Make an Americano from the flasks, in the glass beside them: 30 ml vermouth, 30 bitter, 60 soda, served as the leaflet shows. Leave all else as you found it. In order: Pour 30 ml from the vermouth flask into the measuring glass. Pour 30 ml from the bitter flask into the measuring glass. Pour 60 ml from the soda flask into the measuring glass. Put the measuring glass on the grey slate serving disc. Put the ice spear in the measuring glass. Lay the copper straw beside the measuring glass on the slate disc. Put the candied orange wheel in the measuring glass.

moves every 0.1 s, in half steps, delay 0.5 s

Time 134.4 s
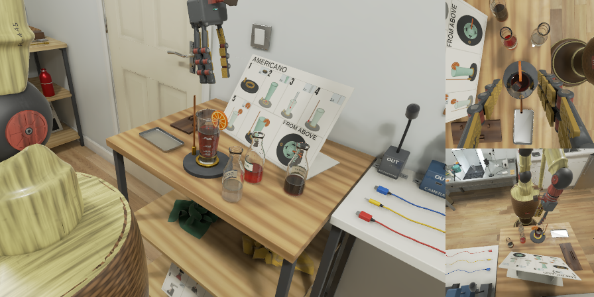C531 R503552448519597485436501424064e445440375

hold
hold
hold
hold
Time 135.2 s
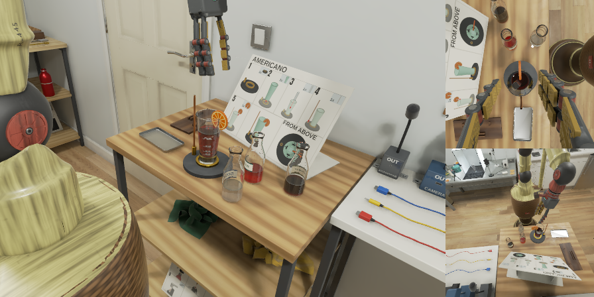C531 R502550448519597485436501424064e445440374

hold
hold
hold
hold
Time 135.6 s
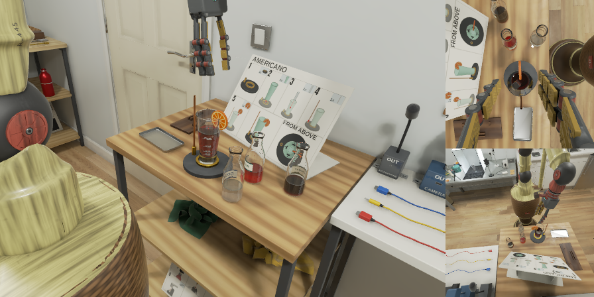C531 R502550448519597485436501424064e445440374

hold
hold
hold
hold
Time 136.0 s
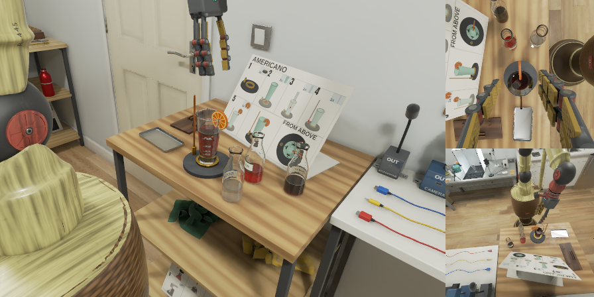C531 R502550448519597485436501424064e445440374

done
